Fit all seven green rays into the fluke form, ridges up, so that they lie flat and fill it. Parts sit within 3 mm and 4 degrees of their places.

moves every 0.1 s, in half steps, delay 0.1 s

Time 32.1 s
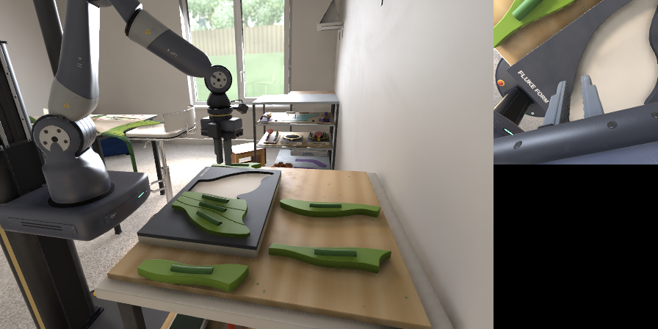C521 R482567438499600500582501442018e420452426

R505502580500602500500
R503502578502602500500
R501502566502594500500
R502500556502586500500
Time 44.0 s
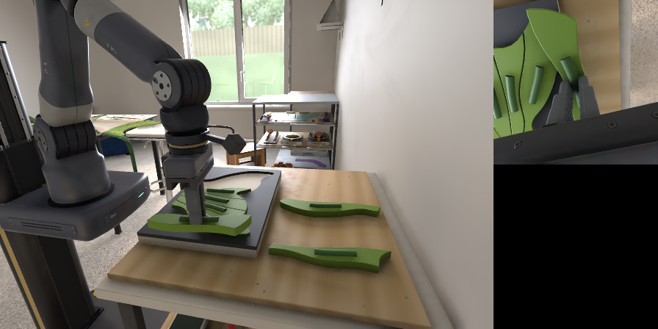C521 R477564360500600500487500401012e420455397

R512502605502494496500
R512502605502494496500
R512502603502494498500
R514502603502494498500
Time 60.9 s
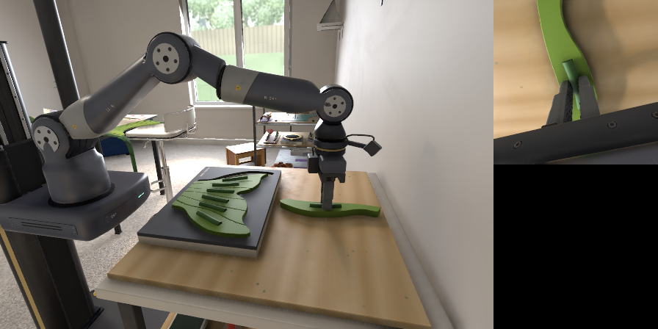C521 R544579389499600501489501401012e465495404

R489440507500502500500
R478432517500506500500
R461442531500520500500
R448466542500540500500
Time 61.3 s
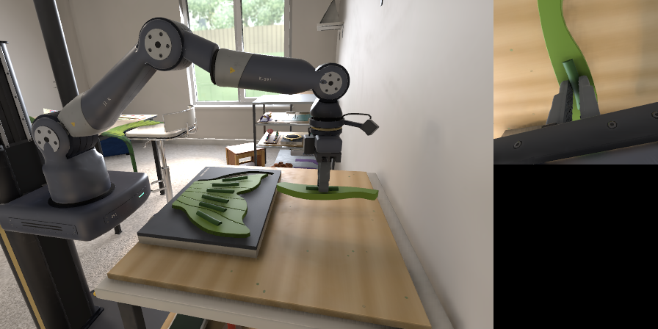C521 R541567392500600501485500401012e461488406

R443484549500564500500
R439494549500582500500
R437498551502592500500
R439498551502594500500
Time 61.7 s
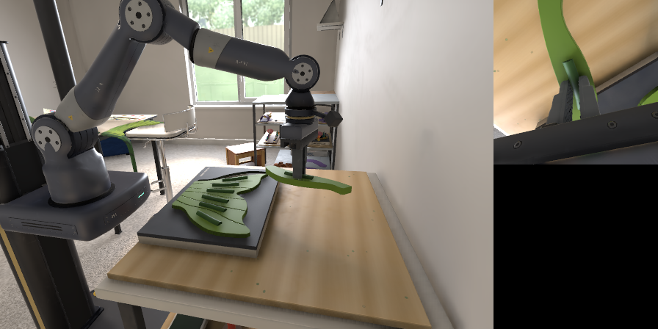C521 R528564402500600500439500421012e452475411

R439500551502594500500
R439500549500594502500
R439498549500594502500
R439498549500594500500
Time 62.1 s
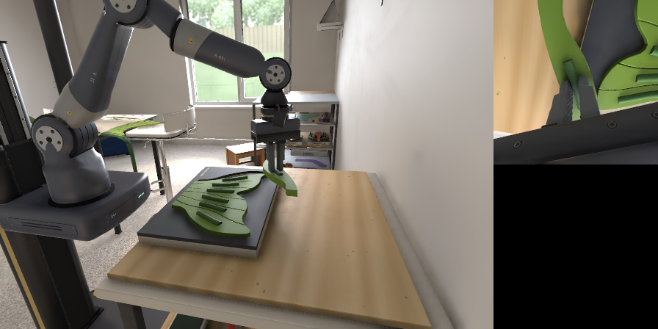C521 R515565413499600500402499480012e443466416

R439500551502594500500
R439500549502596500500
R441500549500596500500
R443500547500594500500
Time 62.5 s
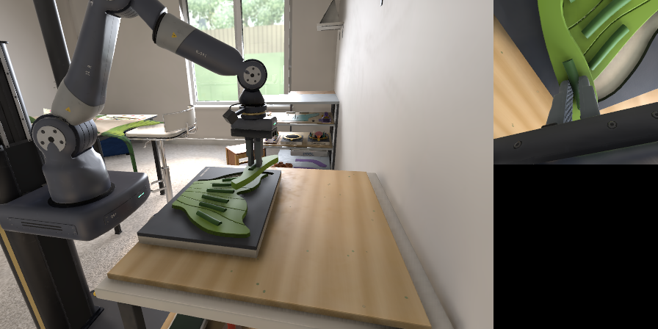C521 R503565424500600500413499549012e434459421

R450500540502590500500
R459500533502580500500
R468500524500558502500
R478498517500536502500
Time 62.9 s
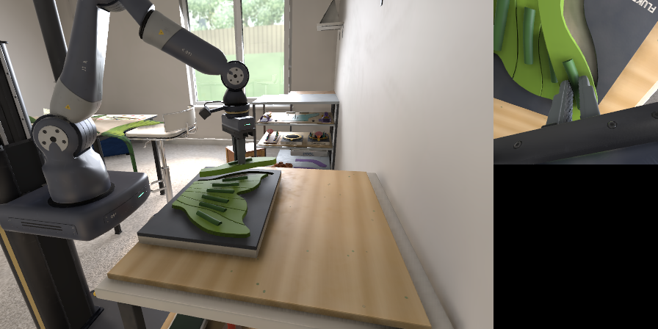C521 R493565432500600500457499591012e427455424

R489498507500518500500
hold
hold
R498514498
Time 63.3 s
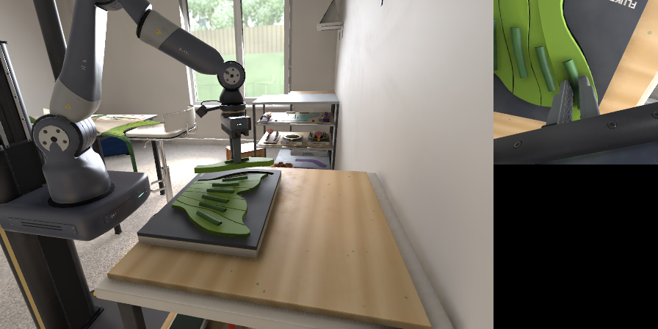C521 R491565434500600500468500595012e425454425

R498528498
R498530498
R498520498
R496508496498498502500
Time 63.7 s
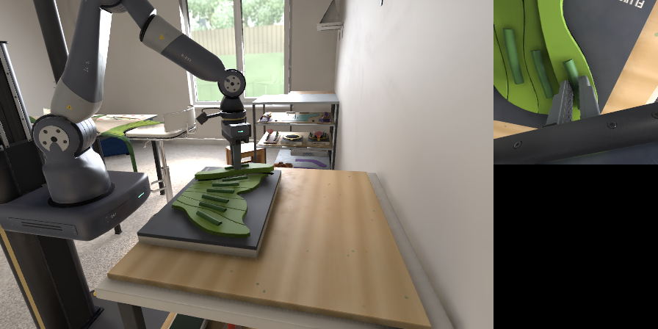C521 R491570434499600500468500595012e428456426

R493500495498498504500
R496498496499500506500
R500502498499500508500
R504502500
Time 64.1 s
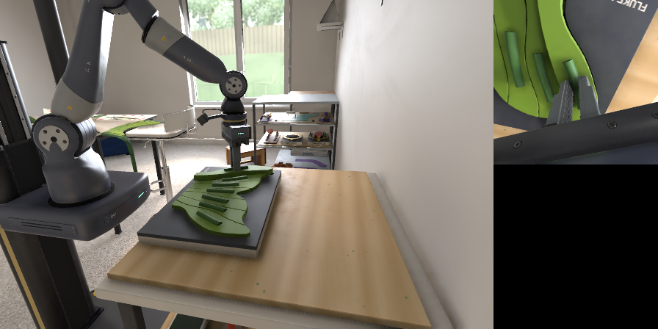C521 R490571433496600499468499595012e429456426

R506500499
R500504498500500496500
R498508498501500494500
R498508498501500494500
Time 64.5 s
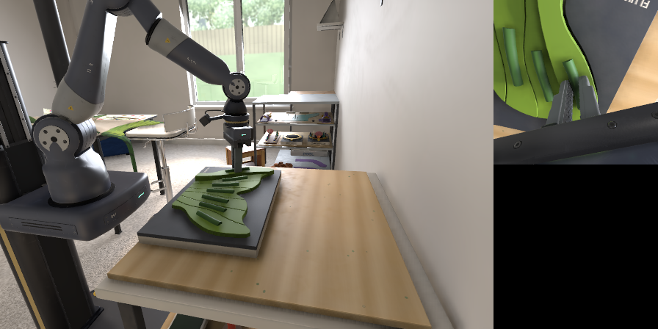C521 R491572433496600499467500595012e431457426

R498506498502500496500
R498504500502500496500
hold
R498502500
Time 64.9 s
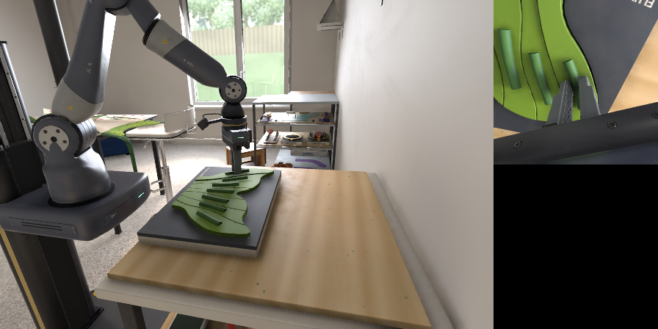C521 R491574433499600500467500595012e430457426

R498502500
R498502500
hold
hold
R498500498500500500510
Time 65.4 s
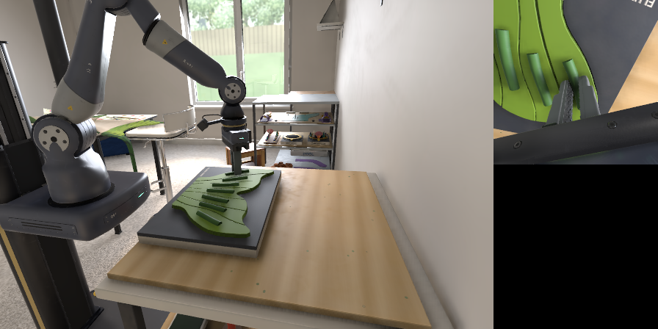C521 R491574434499600500467500595012e430457426

R498500498500500500506
hold
hold
hold
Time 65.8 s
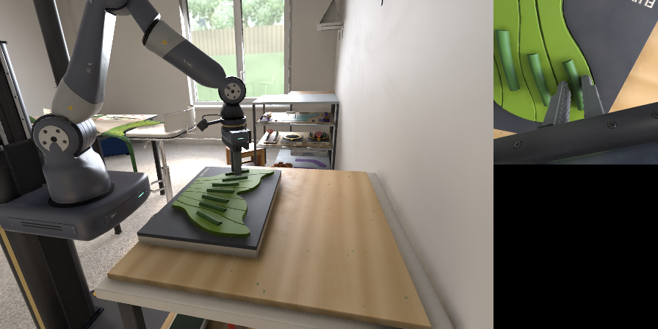C521 R491574434499600500467500595018e430457426

hold
R500484500
R498466500500500500540
R496444498500500498540
R490428497500500500540
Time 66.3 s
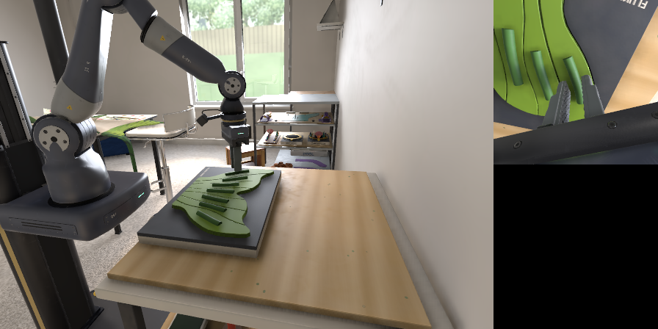C521 R491570434499600500467500595023e428456426

R479414496500500500540
R471412495500502500540
R465418494500500500540
R463432494500500500540
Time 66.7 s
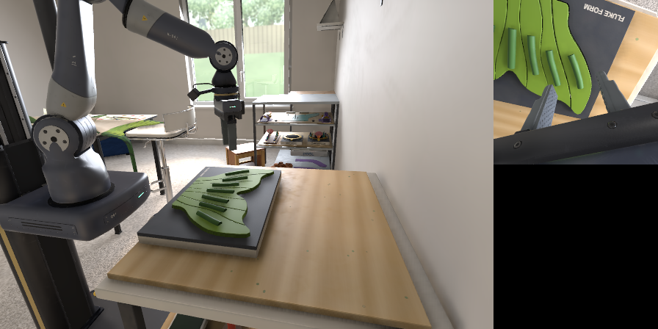C521 R486552433500600500468500595059e416450424

R471450495500500500540
R479466496500500502538
R490484499
hold
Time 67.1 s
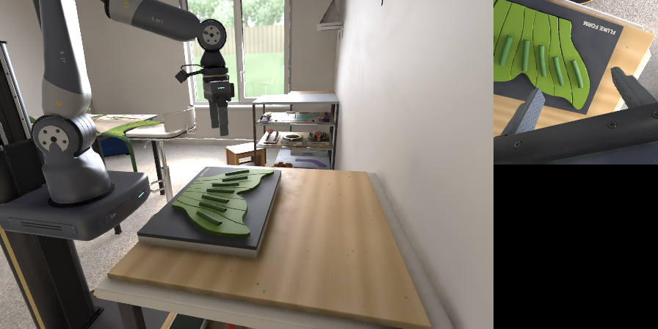C521 R481542432499600500468500595095e406447423

hold
hold
R498498498
hold
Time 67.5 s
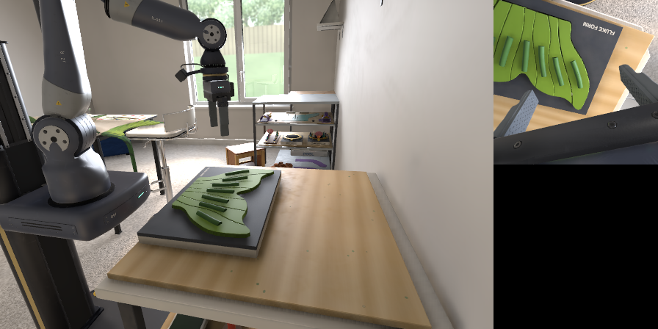C521 R481542433499600500468500595110e405447423

hold
R500500498
hold
hold
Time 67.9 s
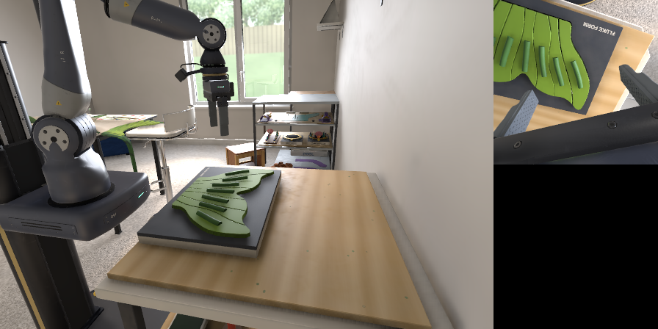C521 R481542432499600500468500595110e405447423

hold
hold
hold
hold
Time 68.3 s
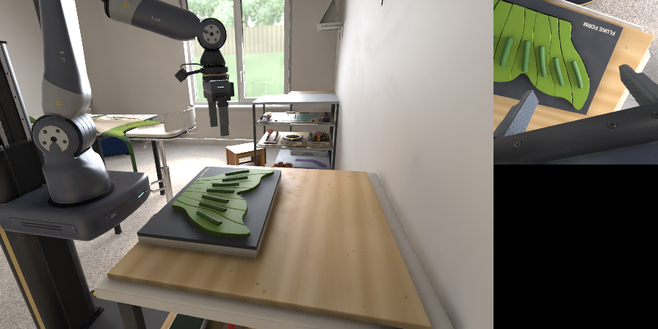C521 R481542432499600500468500595110e405447423

done
